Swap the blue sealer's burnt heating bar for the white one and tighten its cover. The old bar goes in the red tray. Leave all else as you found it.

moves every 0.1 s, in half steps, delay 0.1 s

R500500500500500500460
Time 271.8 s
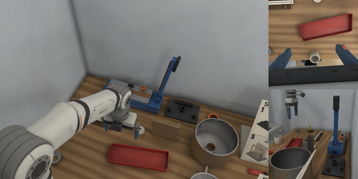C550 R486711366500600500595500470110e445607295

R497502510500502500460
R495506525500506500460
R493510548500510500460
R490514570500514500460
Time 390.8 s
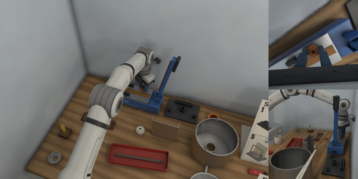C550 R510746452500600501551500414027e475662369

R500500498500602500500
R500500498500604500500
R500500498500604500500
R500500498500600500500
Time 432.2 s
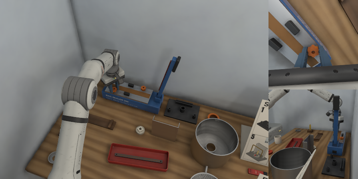C550 R472747450500600501409500460027e456649367

R500500500500568500510
R500500500500538500508
R500500500500514500500
hold
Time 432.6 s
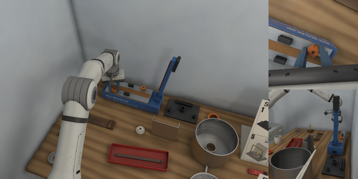C550 R472747450500600501400500491035e456649367

R500498500500494500500
R500498500500458500500
R500500498500418500500
R500500498500396500500
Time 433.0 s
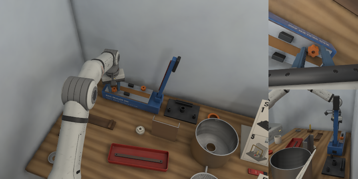C550 R472747450500600500407500463035e456649367

R500500500500392500500
R500498500500392500500
R500500500500392500500
R500500500500392500500
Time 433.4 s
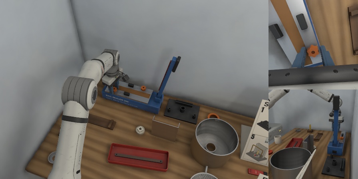C550 R472747450500600500460501408035e456649367

R500500500500392500500
R500498500500392500500
R500498498500392500500
R500500500500394500500
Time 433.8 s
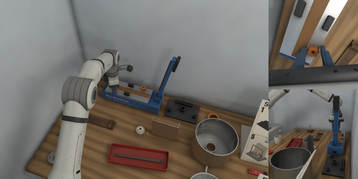C550 R472747450500600501536500407035e456649367

R500500500500394500500
R500500500500392500500
R500498498500392500500
R500500500500392500500
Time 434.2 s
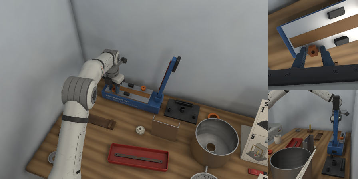C550 R472747450500600501591500458035e456649367

R500500500500392500500
R500500500500392500500
R500498498500394498500
R500498500500394498500
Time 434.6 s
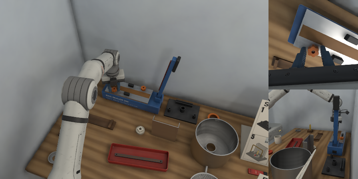C550 R472747450500600501594500533035e456649367

R500500500500392500500
R500500500500392500500
R500500500500392500500
R500498500500392500500
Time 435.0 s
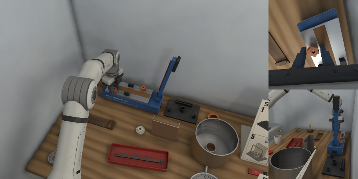C550 R472747450500600501544499590035e456649367

R500500500500392500500
R500500498500392500500
R500500498500396500500
R500498500500412500500
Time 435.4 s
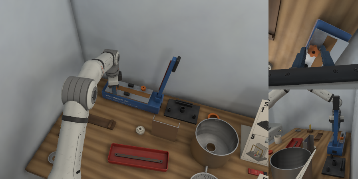C550 R472747450500600500469500595035e456649367

R500498500500432500500
R500500500500460500500
hold
hold
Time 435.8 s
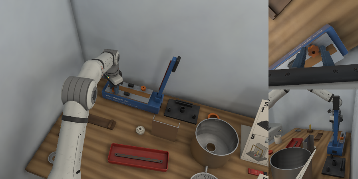C550 R472747450500600500440500580035e456649367

R500500500500500500465
hold
hold
hold
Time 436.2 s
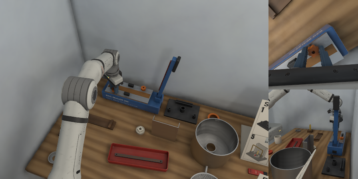C550 R472747450500600500440500580027e456649367

hold
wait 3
R500498498500544500500
R500498498500588500500
R500498498500606500500
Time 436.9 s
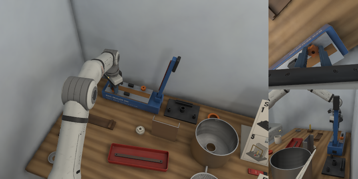C550 R472747450500600500457500590027e456649367

R500498498500606500500
R500498498500608500500
R500498498500608500500
R500498498500608500500
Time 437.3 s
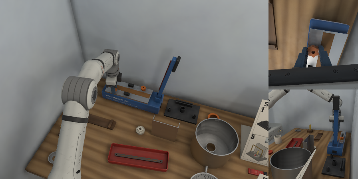C550 R472747450500600500532500595027e456649367

R500498498500608500500
R500498498500608500500
R500498498500608500500
R500498498500608500500
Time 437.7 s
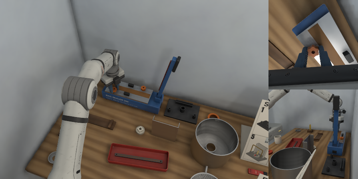C550 R472747450500600500589500545027e456649367

R500498498500608500500
R500498498500608500500
R500498498500608500500
R500498498500608500500
